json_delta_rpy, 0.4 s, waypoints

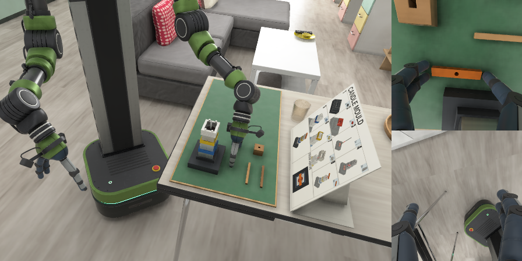R 599 -289 860, 13 -1 -99, -75 -66 -9, 126, tips 0 -75 146, 12 74 147, -12 74 147. L 642 285 783, 0 0 -100, 75 -66 -1, 89, tips 0 53 146, 12 -53 147, -12 -54 147. Base. Camera 1228 -200 1518, -67 36 -65, 43 90 6

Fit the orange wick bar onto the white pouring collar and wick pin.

{"right": {"position": {"x": 0.4, "y": 0.0, "z": -0.3}}, "left": {"position": {"x": -0.2, "y": -0.3, "z": 13.9}, "rotation": {"roll": 0.0, "pitch": 0.2, "yaw": 0.0}, "grip": 0.61, "thumb": {"thumb_x": 0.0, "thumb_y": -7.0, "thumb_z": -0.2}, "index": {"index_x": 0.0, "index_y": 7.8, "index_z": -0.2}, "middle": {"middle_x": 0.0, "middle_y": 7.7, "middle_z": -0.2}}}
